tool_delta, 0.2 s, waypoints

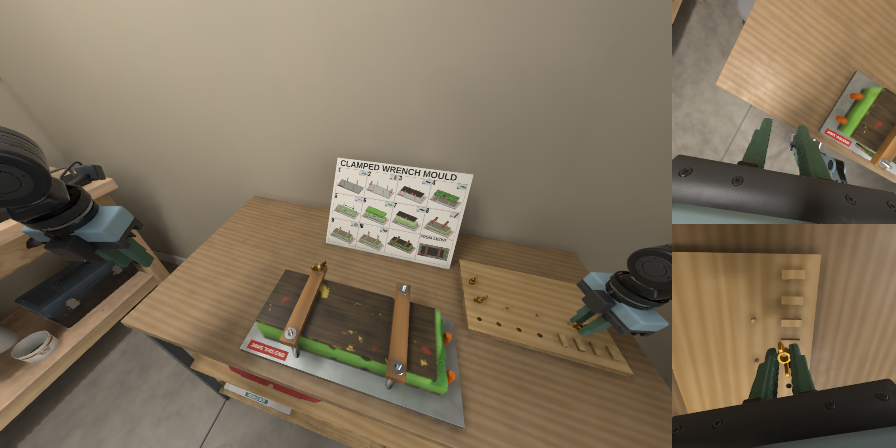R 555 499 240, 1 100 0, -6 0 -100, 15. L -367 311 270, 0 98 21, 100 0 0, 30. Base. Head 0 40. Camera 580, 0 64 77, 100 0 0

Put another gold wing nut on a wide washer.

R401527473499499430485 L500500500500500500500 B500500500 E498500
